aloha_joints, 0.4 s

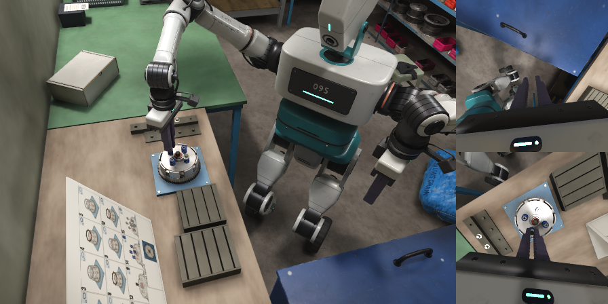R joints -40 137 37 90 -55 78 104, 485 -322 105, 0 0 -100, 98 22 0, 9. L joints 142 48 -117 102 -55 98 -51, 399 249 206, 0 0 -100, 99 -17 0, 20. Torso joints 280. Base. Camera 989 171 855, -58 -33 -74, -54 84 5
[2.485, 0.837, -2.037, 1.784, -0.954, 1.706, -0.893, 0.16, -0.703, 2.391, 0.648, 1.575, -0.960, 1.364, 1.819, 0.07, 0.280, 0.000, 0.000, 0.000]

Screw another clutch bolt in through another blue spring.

[2.484, 0.838, -2.038, 1.784, -0.955, 1.706, -0.894, 0.16, -0.704, 2.391, 0.653, 1.578, -0.971, 1.366, 2.277, 0.00, 0.280, 0.000, 0.000, 0.000]
